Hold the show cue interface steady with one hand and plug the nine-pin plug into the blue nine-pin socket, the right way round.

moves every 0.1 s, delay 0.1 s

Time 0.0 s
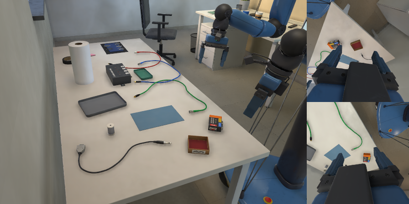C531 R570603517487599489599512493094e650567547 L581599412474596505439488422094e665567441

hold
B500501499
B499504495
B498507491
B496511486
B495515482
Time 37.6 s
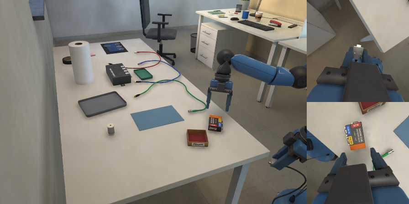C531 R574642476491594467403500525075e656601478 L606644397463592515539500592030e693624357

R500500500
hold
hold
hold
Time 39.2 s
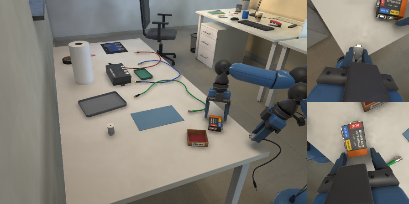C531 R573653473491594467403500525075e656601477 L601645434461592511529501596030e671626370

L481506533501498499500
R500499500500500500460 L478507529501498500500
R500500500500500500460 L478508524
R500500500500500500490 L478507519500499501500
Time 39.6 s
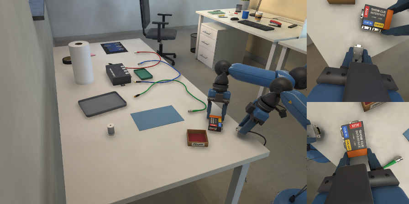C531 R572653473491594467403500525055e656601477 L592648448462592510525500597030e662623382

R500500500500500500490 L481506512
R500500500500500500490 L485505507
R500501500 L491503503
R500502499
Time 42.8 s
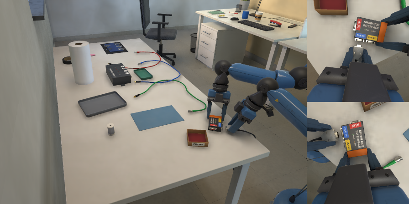C531 R572653473491594467403500525054e656601477 L585651453461591510525500597030e656621389

hold
hold
hold
hold
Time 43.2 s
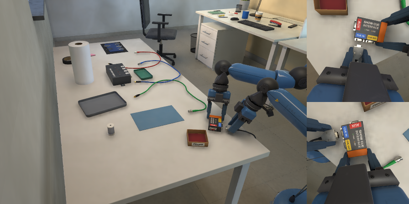C531 R572653473491594467403500525054e656601477 L585651453461591510525500597030e656621389

hold
hold
hold
hold
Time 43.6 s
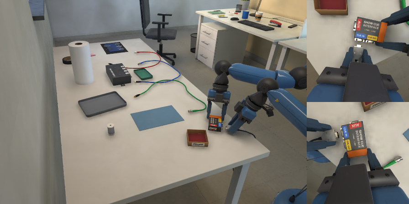C531 R572653473491594467403500525054e656601477 L585651453461591510525500597030e656621389

hold
hold
hold
hold
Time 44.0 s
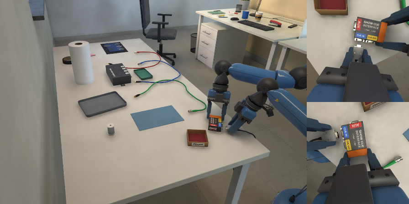C531 R572653473491594467403500525054e656601477 L585651453461591510525500597030e656621389

hold
hold
hold
hold
L496500500500499499500
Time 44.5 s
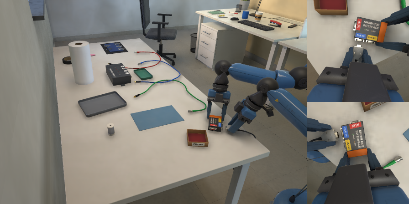C531 R572653473491594467403500525054e656601477 L585651453461591510525500597030e656621389

L493501501
L494501501
L496500501
L496499501501500500500
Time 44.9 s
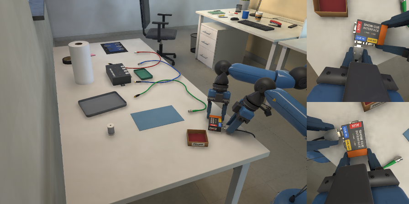C531 R572653473491594467403500525054e656601477 L583651453462592509524500597030e655620390

hold
R501502499500499500500 L496500501
R502502499500498500500 L495500501500500501500
R503502498 L494500501
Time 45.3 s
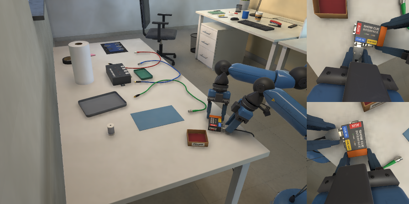C531 R572653473491594467403500525054e656601477 L582651454462592510524499597030e654620390

R504502498500497499500 L493500502
R505502497500496499500 L492500502501500502500
R506502497500495499500 L491500502
L492500502
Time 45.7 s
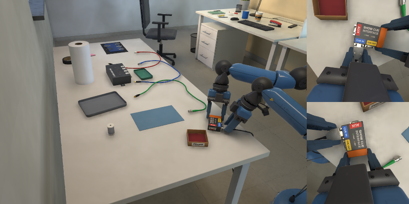C531 R572653473489594467403498525054e656602477 L581651454462592510524500597030e654619391

hold
hold
R505503497499497497500 L496500501
R503503498499498497500 L498500501500499501500
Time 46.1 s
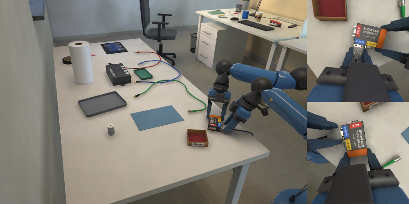C531 R572653473489594468403497525054e657602476 L580651454462592510524500597030e653619391

R502503499500499498500 L501499500500499500500
R501502499500500499500 L502500500
R500502500 L502500500
hold
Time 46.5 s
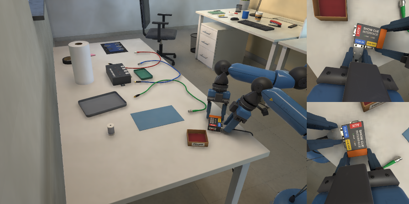C531 R572653473491594467403500525054e656601477 L580651454462592509523500597030e653619391

hold
R501501500
R501500499500500500521 L501500500500501499515
R501500499 L500500500
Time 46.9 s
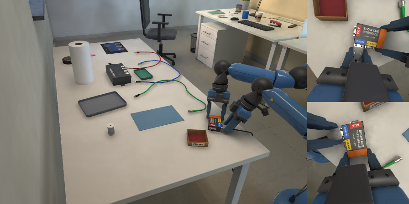C531 R572653473491594467403500525054e656601477 L580651454461592510523500597030e654619391

L500500500500500500500
hold
hold
R500499500
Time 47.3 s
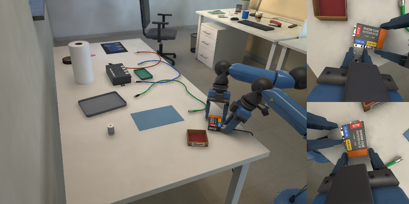C531 R572653473491594467403500525074e656601477 L580651454462592510524500597030e654619391

hold
hold
R500498500 L500498500
R500492500 L500491500
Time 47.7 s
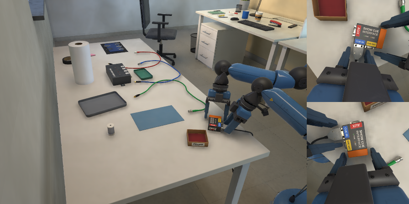C531 R572653473491594467403500525075e656601477 L580651454462592510524500597045e654619391

R500484500 L500483500
R501476500 L500473500
R501469500 L500465500
R500463500 L500464500
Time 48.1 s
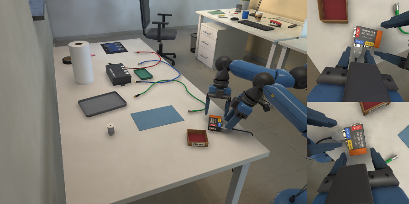C531 R572646473491594467403500525075e655601477 L580644454462592510524499597045e652618392

R500460500 L501468500
R500463500 L500481500
R500469500 L500494500
R500482499
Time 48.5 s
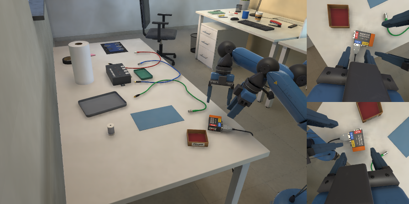C531 R572630473491594467403500525075e653598477 L580631454462592510524499597045e649616396

hold
R501500500
hold
hold
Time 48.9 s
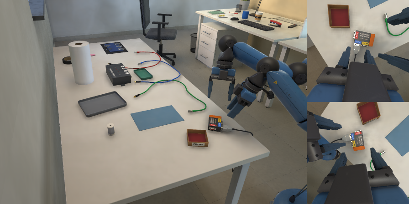C531 R573625473491594467403500525075e651597478 L580631454462592510524500597045e649616396

hold
hold
hold
hold
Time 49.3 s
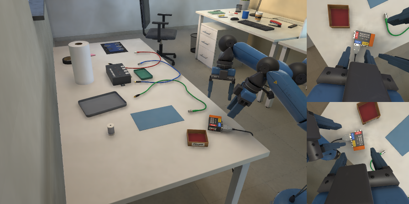C531 R573625473491594467403500525075e651597478 L580631454462592510524500597045e649616396

hold
hold
hold
hold
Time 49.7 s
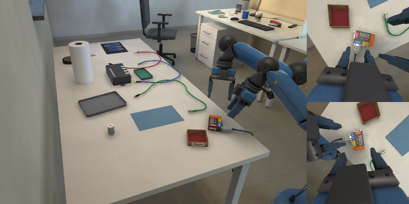C531 R573625473491594467403500525075e652597478 L580631454462592510524500597045e649616396

done
